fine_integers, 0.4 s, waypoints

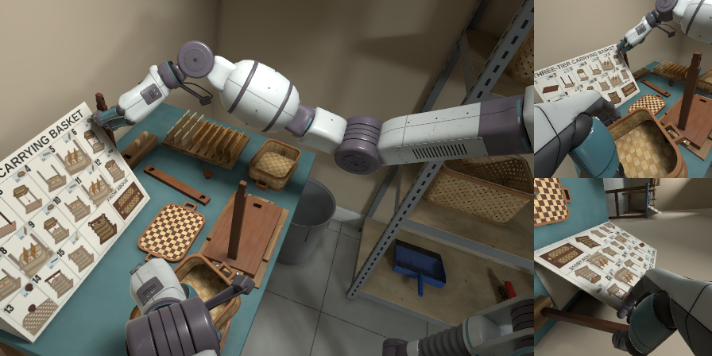R 984 -174 228, 82 -8 -57, 6 100 -5, 22, tips 22 37 153, 30 79 155, 6 79 154. L 628 181 185, -15 -31 -94, -90 44 0, 119, tips 23 24 147, 30 -117 154, 6 -115 154. Base. Camera 487 456 795, 10 -71 -69, -95 -28 15
98398,-17417,22795,361,21740,-922,2206,2160,3653,15338,2961,7890,15486,561,7908,15428,62818,18101,18534,14908,-24033,2679,11900,2324,2383,14726,2965,-11697,15430,576,-11509,15447,0,0,0

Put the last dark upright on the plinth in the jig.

99648,-17532,21823,377,21733,-918,2191,2173,3654,15343,2959,7911,15492,560,7893,15378,62812,18092,18573,14904,-24027,2678,10465,2122,1922,14874,3024,-11548,15446,556,-10243,15346,-14,4,2
